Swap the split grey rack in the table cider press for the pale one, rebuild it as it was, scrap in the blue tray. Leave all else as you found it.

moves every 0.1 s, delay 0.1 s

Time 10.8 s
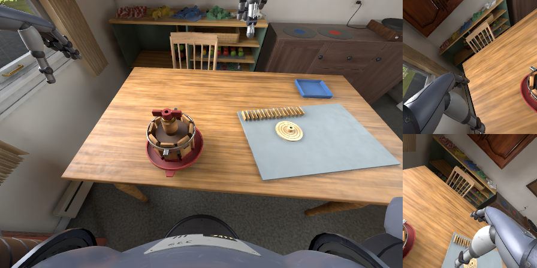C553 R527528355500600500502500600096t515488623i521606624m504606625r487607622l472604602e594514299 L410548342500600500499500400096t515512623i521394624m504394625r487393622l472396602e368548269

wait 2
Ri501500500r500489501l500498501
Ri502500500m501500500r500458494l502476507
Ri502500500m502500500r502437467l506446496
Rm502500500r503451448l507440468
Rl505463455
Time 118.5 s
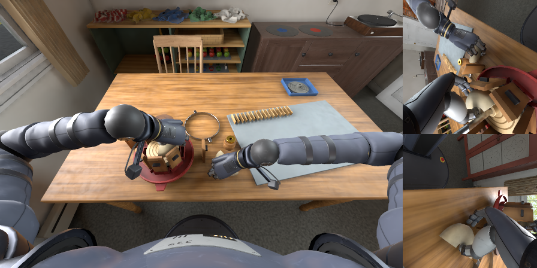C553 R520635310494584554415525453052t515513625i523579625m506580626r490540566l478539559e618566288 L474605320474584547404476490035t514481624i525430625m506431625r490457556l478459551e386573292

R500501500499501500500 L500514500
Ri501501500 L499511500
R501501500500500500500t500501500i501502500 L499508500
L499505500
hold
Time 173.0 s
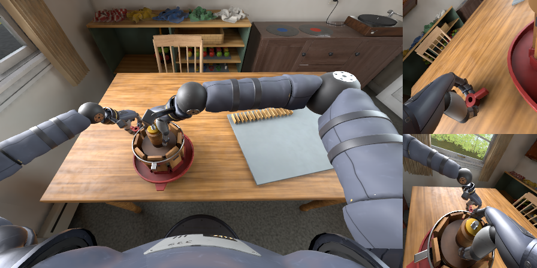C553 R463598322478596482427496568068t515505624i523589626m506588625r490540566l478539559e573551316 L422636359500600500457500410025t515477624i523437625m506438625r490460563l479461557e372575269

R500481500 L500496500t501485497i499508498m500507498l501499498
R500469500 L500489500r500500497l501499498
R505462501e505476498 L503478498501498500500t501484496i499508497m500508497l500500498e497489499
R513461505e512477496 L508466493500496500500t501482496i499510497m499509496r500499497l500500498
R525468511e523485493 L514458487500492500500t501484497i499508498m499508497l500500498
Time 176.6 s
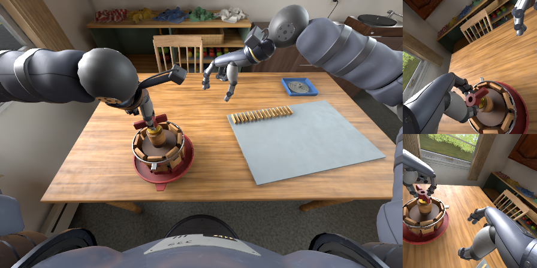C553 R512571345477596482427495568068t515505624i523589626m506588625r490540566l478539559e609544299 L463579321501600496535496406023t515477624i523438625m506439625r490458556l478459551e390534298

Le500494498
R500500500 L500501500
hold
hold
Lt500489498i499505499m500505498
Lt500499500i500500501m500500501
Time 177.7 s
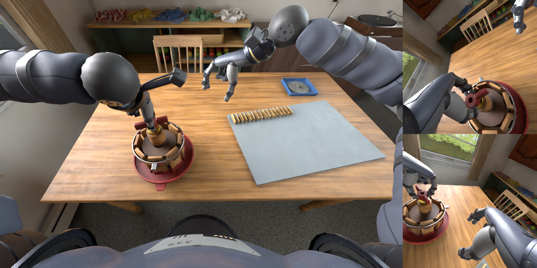C553 R512571345477596482427495568068t515505624i523589626m506588625r490540566l478539559e609544299 L463580321501600496535496406030t515481624i523435625m506436625r490458556l478459551e390532297

Lt500519500i500477500m500476500r500501506l500501503
Lt500522500i500476500m500476500r500500504l501501505
Lt500512500r500500503
Lt500504500r500500502l501501504
Lr500500502l500500502
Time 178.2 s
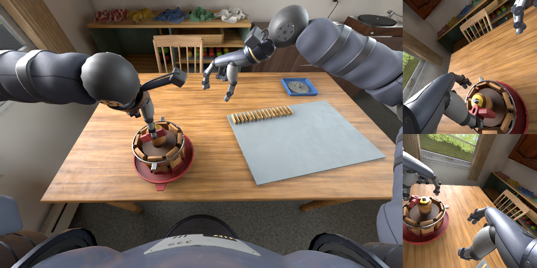C553 R512571345477596482427495568068t515505624i523589626m506588625r490540566l478539559e609544299 L463580321501600496535496406087t515506624i523404626m506404625r490460562l479460557e390532297

L497499500501500501500r500500502
L492498501503500501500r500500502
L484498505503500500500r500500502
L476499510502500500500
L475500513
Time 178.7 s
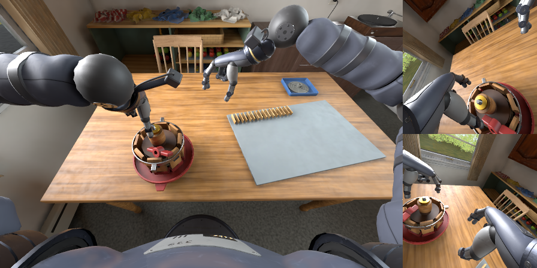C553 R512571345477596482427495568068t515505624i523589626m506588625r490540566l478539559e609544299 L459579322501600500534499406088t515505625i523402626m506402625r490460565l478461559e386533294

L480500515
L488500521e493502492
L495500530e501500501
L506500534e512499513
L521501530
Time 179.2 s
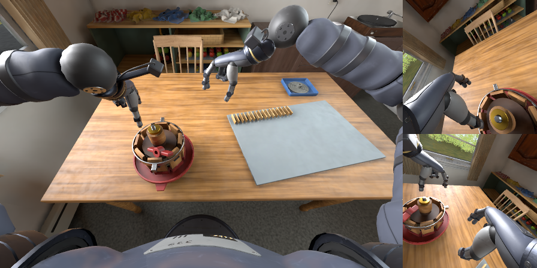C553 R512571346477596482427495568068t515505624i523589626m506588625r490540566l478539559e609544299 L450579333500600500534500406088t515505625i523402626m506402625r490460566l478461559e380536288

L532500517
L537500499
L532500481
L519500467e514493509
L501500464e499493497
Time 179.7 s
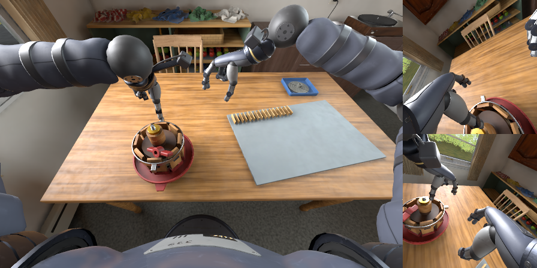C553 R512571345477596482427495568068t515505624i523589626m506588625r490540566l478539559e608544299 L465580338500600500534500406088t515505625i523402626m506402625r490460566l478461559e394534301

L483501467
L470501479
L463500495
L466500513
L477501529
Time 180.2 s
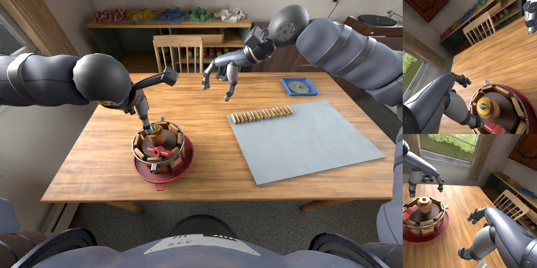C553 R512571346477596482427495568068t515505624i523589626m506588625r490540566l478539559e609544299 L456580325501600501535501406088t515505625i523402626m506402625r490460566l478461559e384534292

L494501536
L513501535
L527500525e526493526
L536500509e529491527
L535500490e528493523
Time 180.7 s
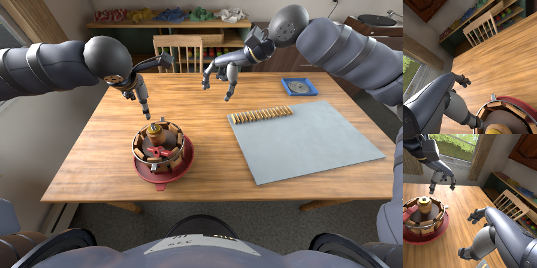C553 R512571345477596482427495568068t515505624i523589626m506588625r490540566l478539559e609544299 L456580341500600500534500406088t515505625i523402626m506402625r490460566l478461559e386536294

L527500473e520494515
L511500465
L493500464e491495492
L476501472e477492478
L465501486e467496468
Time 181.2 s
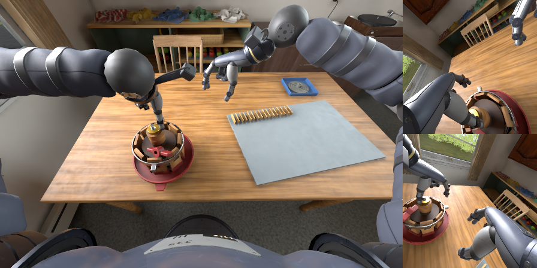C553 R512571345477596482427495568068t515505624i523589626m506588625r490540566l478539559e608544299 L465580328500600501535501406088t515505625i523402626m506402625r490460566l478461559e393533300

L464500504e468505468
L470500522e478510477
L484501533e493507493
L503501537e509501511
L520501531e521496523
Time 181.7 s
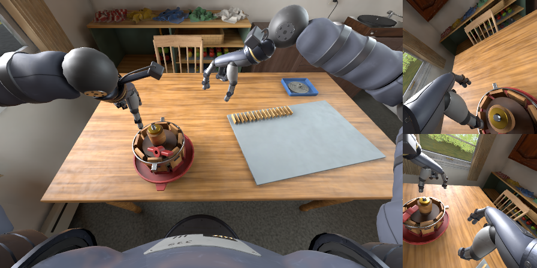C553 R512571346477596482427495568068t515505624i523589626m506588625r490540566l478539559e609544299 L450581333501600500535500406088t515505625i523402626m506402625r490460566l478461559e381534287

L533500518
L537500500
L533500482
L519500469
L502500463
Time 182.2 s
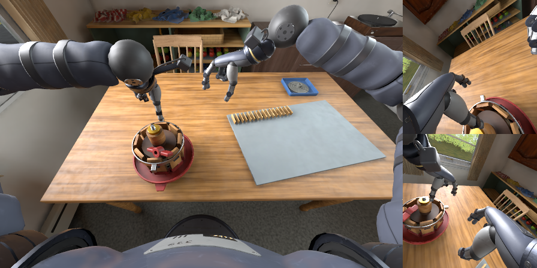C553 R512571345477596482427495568068t515505624i523589626m506588625r490540566l478539559e609544299 L465581338500600500534500406088t515505625i523402626m506402625r490460566l478461559e394532300

L484500467
L470500478e471503475
L464501495e467505469
L465501513
L476500527
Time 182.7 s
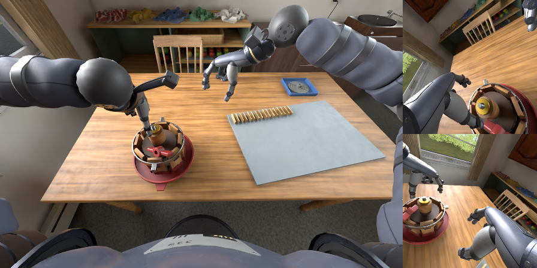C553 R512571346477596482427495568068t515505624i523589626m506588625r490540566l478539559e609544299 L456581325501600501534501406088t515505625i523402626m506402625r490460566l478461559e384533292

L493501536
L512501535
L528501526
L535500509e530491527
L536500490
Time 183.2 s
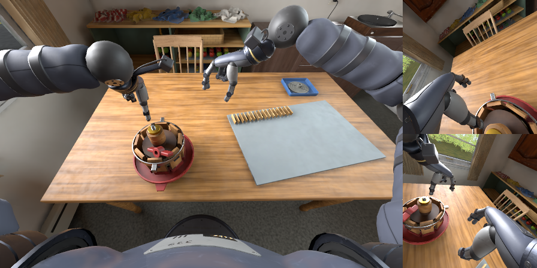C553 R512571345477596482427495568068t515505624i523589626m506588625r490540566l478539559e609544299 L456582341500600500534500406088t515505625i523402626m506402625r490460566l478461559e386535294

L527499475
L512500465
L494500465
L479500471
L474501482
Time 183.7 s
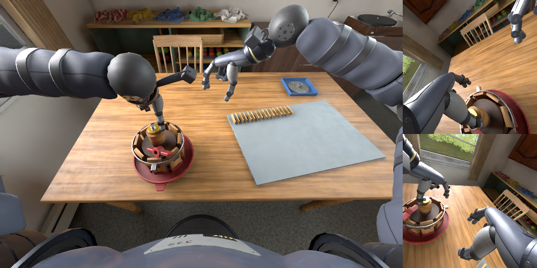C553 R512571345477596482427495568068t515505624i523589626m506588625r490540566l478539559e609544299 L466582328500600501534501406088t515505625i523402626m506402625r490460566l478461559e393532300

L476501493
L482500501e483502483
L486500504e487501486
L488500506e490502489
L489500508
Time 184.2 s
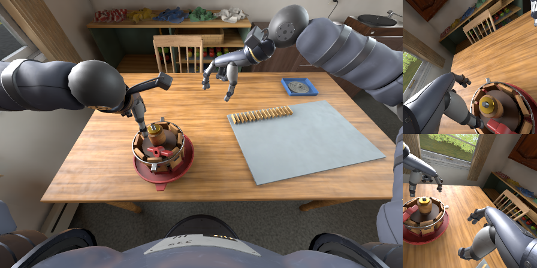C553 R512571345477596482427495568068t515505624i523589626m506588625r490540566l478539559e609544299 L454582324501600500534500406088t515505625i523402626m506402625r490460566l478461559e382534290

L491500510
L493500511
L495500510
L496500509
L498500506
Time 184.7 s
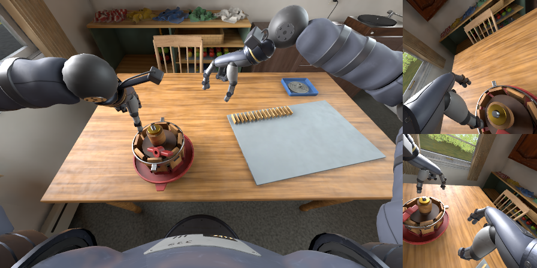C553 R512571345477596482427495568068t515505624i523589626m506588625r490540566l478539559e609544299 L450582330500600500534500406088t515505625i523402626m506402625r490460566l478461559e379535286

L499500503
hold
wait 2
Li500499500m500501500
Lt500501500i498497500m499514498
Lt500504499i495495499m499541483
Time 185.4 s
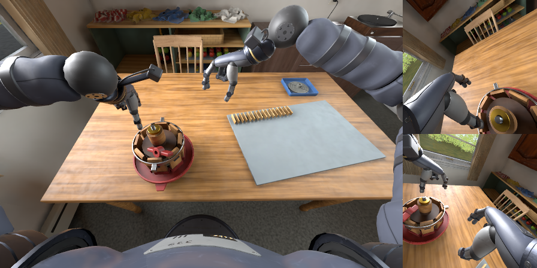C553 R512571346477596482427495568068t515505624i523589626m506588625r490540566l478539559e609544299 L449582332500600500534500406088t515505625i523402626m506402625r490460566l478461559e379536286

Lt500506499i493494499m500547464
Lt500506499i494496499m501535455
Li497498499
hold
Lm500501495
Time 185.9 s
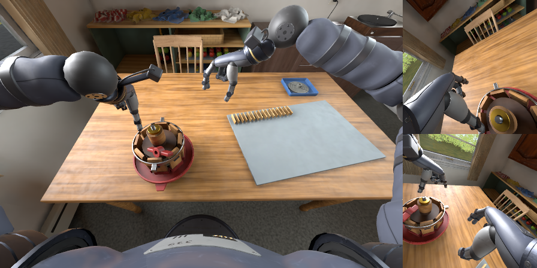C553 R512571345477596482427495568068t515505624i523589626m506588625r490540566l478539559e609544299 L449582331500600500534500406072t515512623i516395624m506456579r490460566l478461559e379536286

hold
L500497499
L500491499
L501486498499498499500
L503485495498494498500
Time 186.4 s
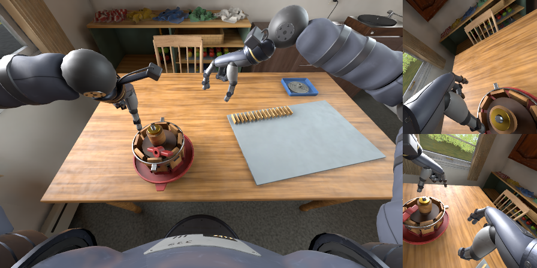C553 R512571345477596482427495568068t515505624i523589626m506588625r490540566l478539559e609544299 L449581331500600500534500406072t515512623i515394624m506457574r490460566l478461559e379535286

L505489491497490497500
L506495488496486496500
L507499486495484496500e510489508
L506500485494484495500e510484504
L506500486494484495500e509484503
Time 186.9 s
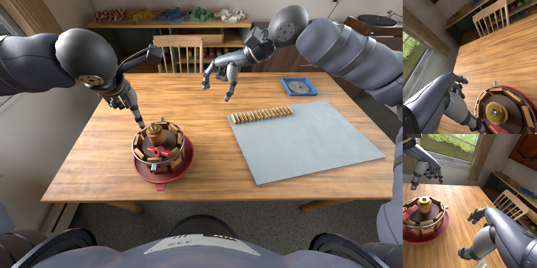C553 R512571345477596482427495568068t515505624i523589626m506588625r490540566l478539559e609544299 L452576326507600495553492416072t515512623i515394624m506457574r490460566l478461559e383530289

L507500486495484495500e508483502
L507500485495484495500e508482500
L506500485494484495500e507484499
L506500485494484495500e506487499
L507500485495484495500
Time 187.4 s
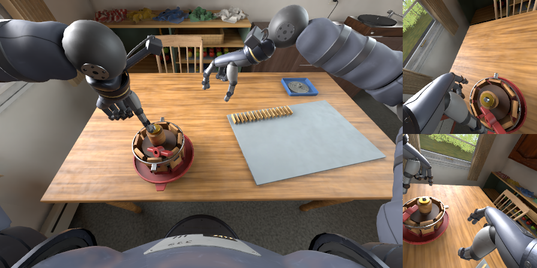C553 R512571345477596482427495568068t515505624i523589626m506588625r490540566l478539559e609544299 L456576317520597489575478437072t515512623i515394624m506457574r490460566l478461559e387521290

L507505486495485496500
L509513487496488496500
L509519490497492497500
L509523493
L507521496
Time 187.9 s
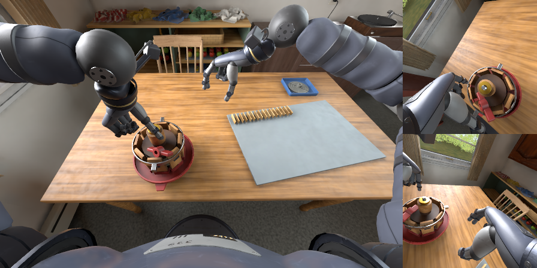C553 R512571345477596482427495568068t515505624i523589626m506588625r490540566l478539559e609544299 L461581310530595488585468459072t515512623i515394624m506457574r490460566l478461559e390521292

L505515498500500500500
L503508499
hold
hold
hold
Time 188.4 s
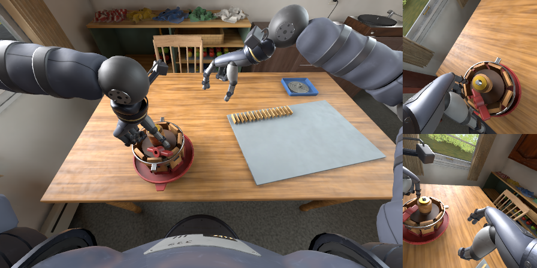C553 R512571346477596482427495568068t515505624i523589626m506588625r490540566l478539559e609544299 L463588309530595487586467460072t515512623i515394624m506457574r490460566l478461559e393523296

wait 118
Lt500504499i505492497
Lt500505498
Li505492497
Li503496498
hold
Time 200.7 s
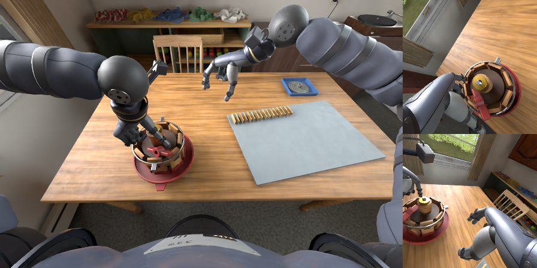C553 R512571345477596482427495568068t515505624i523589626m506588625r490540566l478539559e609544299 L463588309530595487586467460081t514517621i521386621m506457574r490460566l478461559e393523296

hold
Li500496498
Li500496498
hold
hold
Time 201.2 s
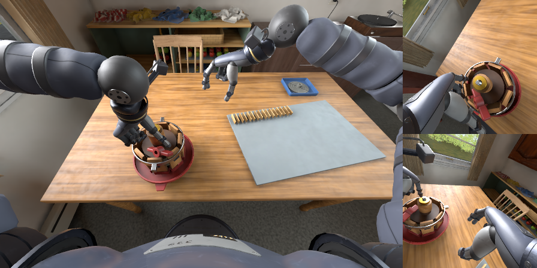C553 R512571345477596482427495568068t515505624i523589626m506588625r490540566l478539559e609544299 L463588309530595487586467460081t515517621i522386621m506457574r490460566l478461559e393523296

L501505499501499500500
L502511498502499501500
L503516497503499501500
L504518497503499501500
L504516498502499501500e510502508
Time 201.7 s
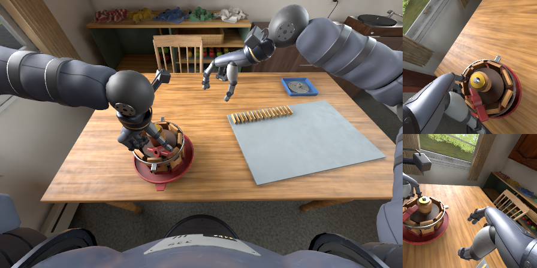C553 R512571345477596482427495568068t515505624i523589626m506588625r490540566l478539559e609544299 L464593308529595491587470460081t515517621i522386621m506457574r490460566l478461559e394524298

L503513498
L503509499
L502506499
L501503500
L500501500
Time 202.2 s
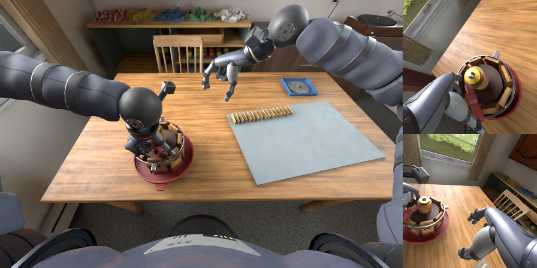C553 R512571345477596482427495568068t515505624i523589626m506588625r490540566l478539559e609544299 L466599308529595492587471461081t515517621i522386621m506457574r490460566l478461559e398526301

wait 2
Lt500490504i493513505
hold
Lt500491503
Lt501497501i499501500
Lt500488503i500510503m500500498r500500499l501500499
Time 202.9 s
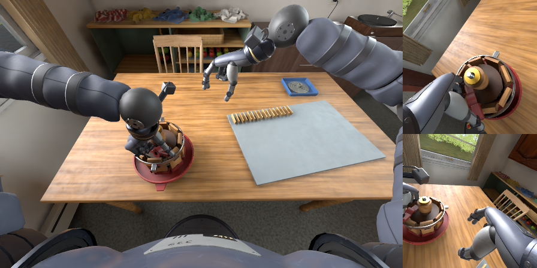C553 R512571345477596482427495568068t515505624i523589626m506588625r490540566l478539559e609544299 L466599308529595492587471461067t515509624i516398625m506457574r490460566l478461559e398526301

Lt500476504i501522504m500500497r500500497l501500497
Lt500467503i501530503m500500497
Li501528503m500500497r500500497l500500497
L501499499500500500500t499467503m500500497r500500497
L500496498t499468503m500500497r500500497l500500498
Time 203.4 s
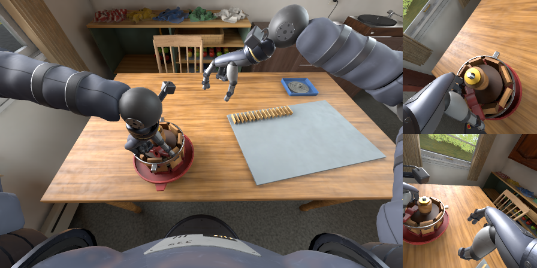C553 R512571345477596482427495568068t515505624i523589626m506588625r490540566l478539559e609544299 L466599308529596492587471461064t515508624i516402626m506457571r490460563l479460556e398526301

L500489497m500500497r500500497l501499498
L499482496t501467503m501500497r500500497l501499498
L498479496t502477500i500512499m501500497l500499498
L498475497t503460489i502532488m500500497r500499498l500500498
L499477498t502471491i502521490m500499498l500499498
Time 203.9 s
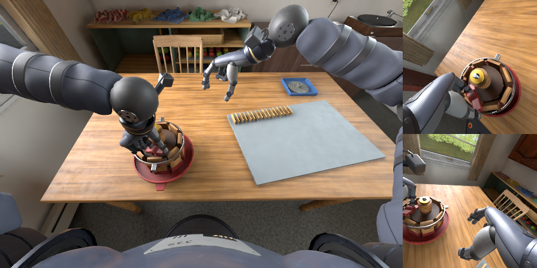C553 R512571346477596482427495568068t515505624i523589626m506588625r490540566l478539559e609544299 L465591306528596493587471460029t515486628i517428629m507457566r490460559l479459553e397522299

L500484498t502471490i503522489r499499499l500499499
L500491499t499509503i498493504m500500510r500500509l500502508
Lt499509504i497491504
Lt499505503i497497503r500500507
Lt500499501i500502501
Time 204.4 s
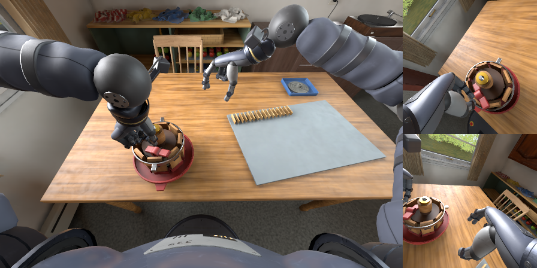C553 R512571346477596482427495568068t515505624i523589626m506588625r490540566l478539559e609544299 L465584306528596492587471461000t515464623i517443625m507457572r490460564l479461558e396519297

Lt500495500i500505500
Lt500494500i501507499
Rt500499500
Rt500496500i498505500m500488497 Lt500496500
Rt500490500i495511500m499470484 Lt501490496i502510496m500500499r500500499l500500499
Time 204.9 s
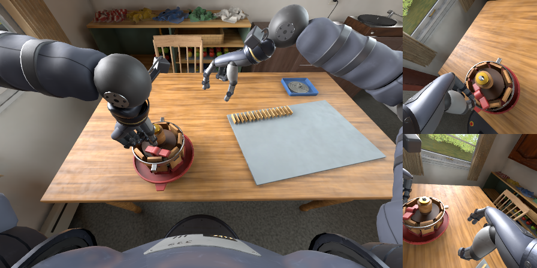C553 R512571345477596482427495568068t515505624i523589626m506588625r490540566l478539559e609544299 L465584306529596492587471461000t515460625i516447626m507456574r490460566l479461560e396519297

Rt501486499i494514499m500462466 Lt502479491i504521491m500500497r500500497l501500497
Rt500487499i494511498m501470457 Lt503472486i505528485
Rm502486468 Lt504474487m500500497r500500497l501499497
Rt500496499 Lt504475487i505526486m500500497r500500497l501499497
Rm500500495 Li505525486m500500497r500500497
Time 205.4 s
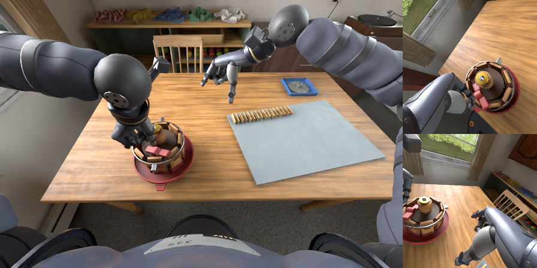C553 R512571345477596482427495568070t515489623i516605624m506544580r490540566l478539559e609544299 L465584306529596492587471461000t514457624i517450625m507456571r490460563l479461557e396519297

Lt504477487m500500497r500500497l500500498
R499500499500499500500t500514502i500493502 L500497499t504481489i505520489
R498500497501497500500t500518502i500489502 L500491500t503501497i502499499m500500502r500500502l500500501
R496501494503494501500t500515501i500488501 L499484502501501500500t501527501i499472503m500500506r500501503l501501503e499487492
R492502490504490501500t500511500i500489500 L497478505501505501500t500537502i499466503m500500506r500500506l500501505e497479485
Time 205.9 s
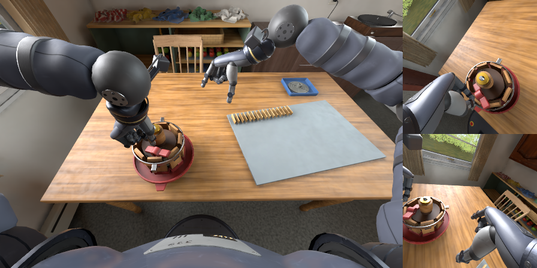C553 R512571345478596482425495566057t515499625i515598626m506544575r490540566l478539559e609545299 L465582306529596492587471461000t514459622i517450624m507456568r490460560l479460554e395518296

R490502487505487501500t500512500i500490500 L494477508502509502500t499530501i498469501m500500504r500499504e494484484
R489502485507484501500t500514500i500489500 L491484513503514503500t500514500r500500502l500500503e489496488
R488502485507483502500t500512500i500490500 L489491516503516503500t501503500i500495499r500500501
R488502486507483502500t500508500i500489500 L489494517503517503500t501500500i500500499
R490503486507483501500t500501500i500494500 L489494517504517503500t501499500
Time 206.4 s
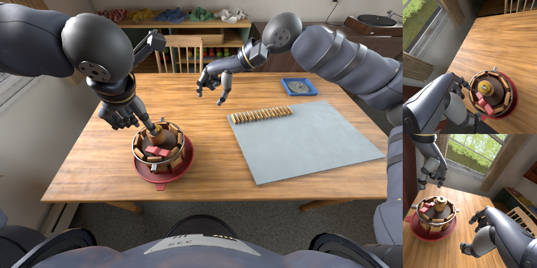C553 R507572338479597487411487544029t515518625i515580626m506544575r490540566l478539559e607548300 L461573311523597491579476443044t514494624i516413627m507456574r491460566l479461559e391513289

R490502486507483501500t500502500i500494500 L488494516504517503500t500499500
R490502486507483502500t500503499i500494499m500500499 L486495516504517503500i500501500
R490503486506483502500t500502500i500497500 L483496517504517503500t500499501
R490502487506483502500 L480497518503517503500
R490502487507483501500 L476499518503517503500t500498500i499501499
